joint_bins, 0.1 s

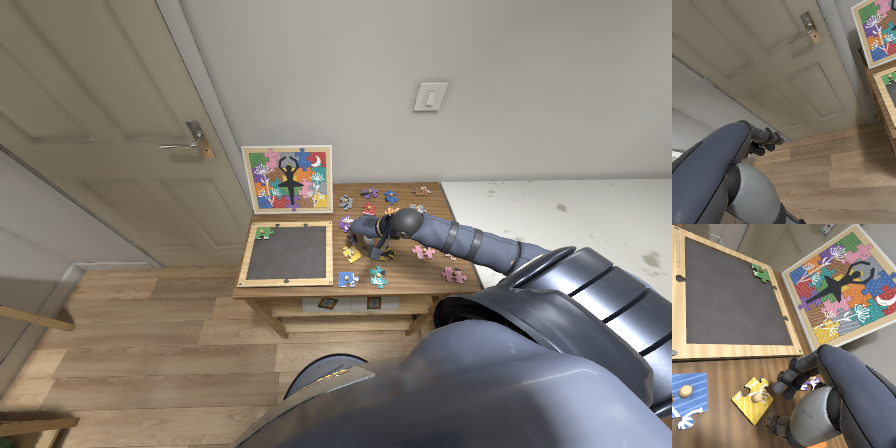R joints -5 55 -23 120 35 -50 16, 420 -263 73, 2 -1 -100, 91 41 1, 21, tips 15 29 125, 24 65 126, 7 65 126, -10 40 66, -21 39 59. L joints 48 117 -36 143 89 -55 42, 351 356 385, 0 0 -100, -100 0 0, 96, tips 15 12 123, 21 -106 124, 4 -106 125, -13 -107 122, -28 -104 102. Torso joints 796. Base. Head -26 54. Camera 116 -32 698, 53 -26 -81, -44 -90 0

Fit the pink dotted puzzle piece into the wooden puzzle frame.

104 148 141 130 135 149 130 58 128 128 128 128 128 128 128 128 128 128 128 128 128 128 128 128 128 128 128 128 128 128 255 128 128 128 128 128 128 128 128 128 128 128 128 128 128 128 128 128 128 128 128 128
